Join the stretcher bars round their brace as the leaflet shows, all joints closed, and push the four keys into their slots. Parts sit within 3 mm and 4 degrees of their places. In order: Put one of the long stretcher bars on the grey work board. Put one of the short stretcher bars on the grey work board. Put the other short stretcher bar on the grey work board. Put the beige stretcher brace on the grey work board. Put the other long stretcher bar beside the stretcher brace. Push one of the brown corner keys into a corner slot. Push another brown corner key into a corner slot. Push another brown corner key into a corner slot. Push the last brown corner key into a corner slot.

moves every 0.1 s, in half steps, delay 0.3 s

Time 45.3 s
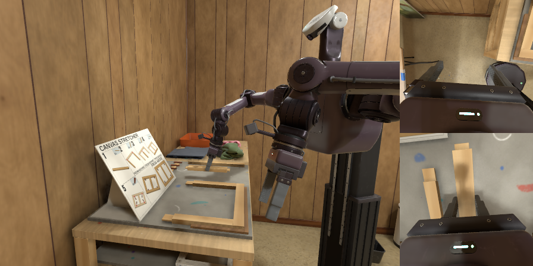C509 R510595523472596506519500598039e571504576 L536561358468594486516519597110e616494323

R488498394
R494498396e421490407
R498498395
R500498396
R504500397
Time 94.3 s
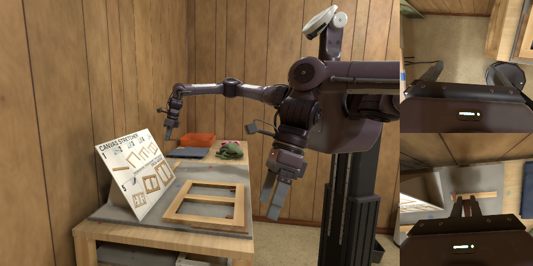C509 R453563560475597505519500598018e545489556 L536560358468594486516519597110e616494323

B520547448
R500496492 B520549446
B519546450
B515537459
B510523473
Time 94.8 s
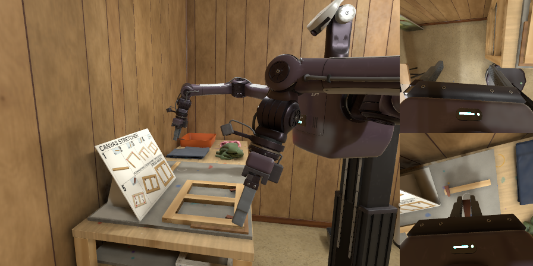C509 R467563564476597509534500594018e556489549 L519561352467594492530519593110e596495308

B504509488
hold
hold
hold
hold
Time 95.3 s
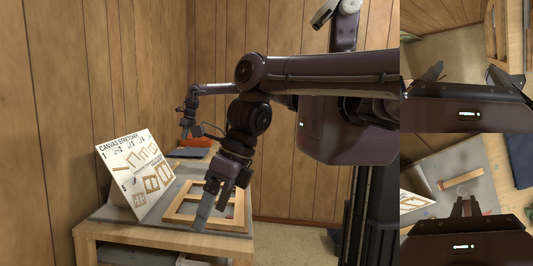C509 R477563567477597512544500590018e566489540 L505561350466594495541519589110e573494296

hold
hold
hold
hold
hold
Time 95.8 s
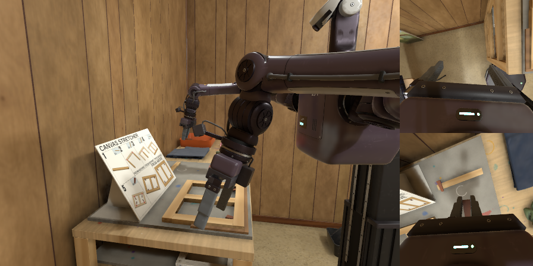C509 R478563567477597511544500590018e565489540 L506560350466594495540519589110e574494296

L502500499
R501506496e491508495 L501508498e495508503
R501520496e491522495 L501520498e495520503
R502532499e493536496 L502534499e496532501
R502542499e493540496 L502544499e498540501
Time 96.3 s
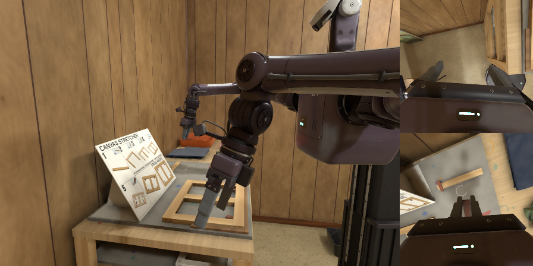C509 R478563567477597511544500590018e566489540 L506561351466594495540519589110e574494296

R504546499e493544496 L502548499e498544501
R503542497e493546496 L502544499e496544501
R503538497e493542496 L502540499e496540501
R502536499e493538496 L502538499e496538501
R502532499e493536496 L502534499e496534501
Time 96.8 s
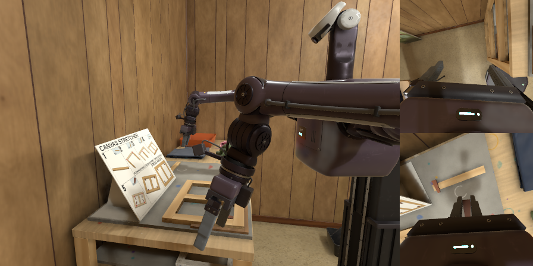C509 R478575567477597511544500590018e565499540 L506572351466594495540519589110e574503296

R504530499e493532496 L502530499e498530501
R505530497e493534496 L502530499e497532503
R503536497e493540496 L502536499e495540503
R502538499e491540495 L502540499e495540503
R502532499e491538495 L501534498e495536503
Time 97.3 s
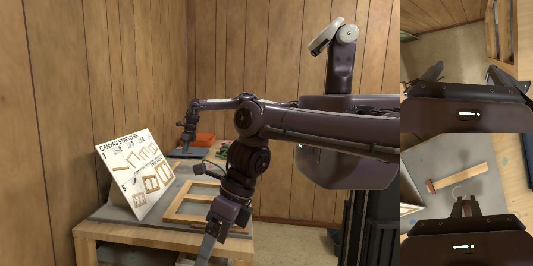C509 R478585567477597511544500590018e565509540 L506582351466594495540519589110e574514296

R502520499e493532494 L501520498e495532503
R502506499 L502508499
hold
hold
hold
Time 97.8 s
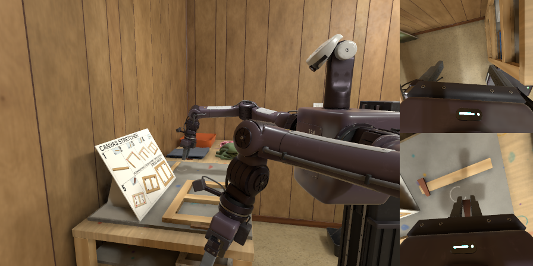C509 R478594567477597511544500590018e565519540 L506591350466594495540519589110e574524296

hold
R506498473500514500500 L491500524506512495460e479486513
R510496445500528500500 L479498550511524491460e466468521
R512494433500534500500 L469496560514528489460e459470525
R511494430500534500500 L468496564513530491500e456478528
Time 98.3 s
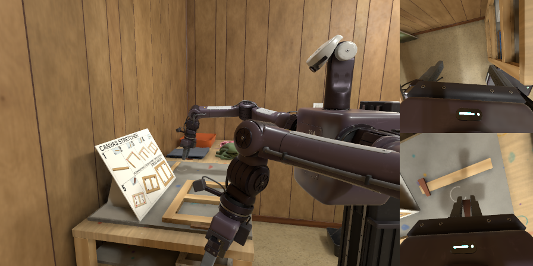C509 R478593567477597512545500589018e565519540 L506591351466594496542519589110e574524296

R511496428500536500500 L470498566515532492460
R511494428500536500500e478484483 L468496565517532493460
R511494428500536500500e473476477 L468496565516530494460
R513494429500536500500e469472472 L470496566518530497460
R513496429498536499500e466470467 L470496566520532498460
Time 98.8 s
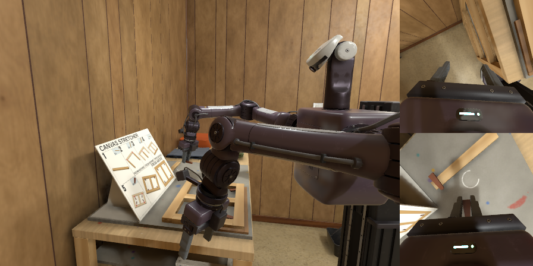C509 R480593548482596519572500569018e567519540 L497590369477596516566503575072e564518303

R513494429498536499500e465474464 L468496565520530498464
R511496428500536500500e463478462 L470496566519530499500
R511496430500538500500e461472455 L470496566520530502500
R513494431500538500500e463466449 L470496566522528503500
R513494429500536500500e464468445 L468496564522528503500
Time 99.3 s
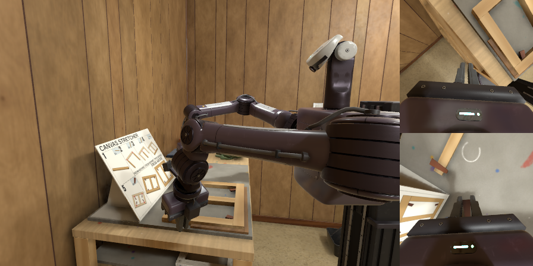C509 R483591528489597524591500541018e560511534 L487589388489592537585489551000e552518311

R513496429498536499500e464478445 L468496564522528504500
R511494430498536499500e467480444 L470496566524528505500
R513494431500536500500e468478440 L469496568523526507500
R513494429500536500500e468484440 L470496566525524508500
R513496431500536500500e472488441 L470498566525524508500
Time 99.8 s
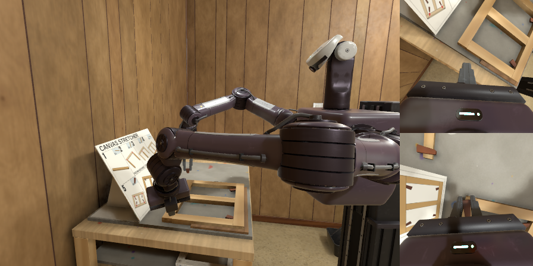C509 R486591509498597526600500507018e552503522 L478588406501582557596484523000e542520322

R511496430500536500500e475486438 L470502564524524509500
R511494430500536500500e477488439 L471514562526522512500
R511494430498536499500e479494439 L475528555528520512500
R513496431498536499500e482498442 L484546539526518512500
R513496431500536500500e484498443 L491556522524516511500
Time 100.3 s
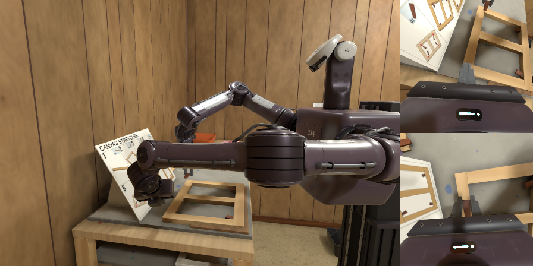C509 R488589489507596526596500472018e546497506 L468589425511567573599489495000e533525338

R513494431500536500500e483500445 L497554510515510507500
R513496429500538500500e487502446 L501544502508504502500
R513496431500538500500e490504449 L504524499
R513494431500536500500e490506449
R513494431500536500500e492506452
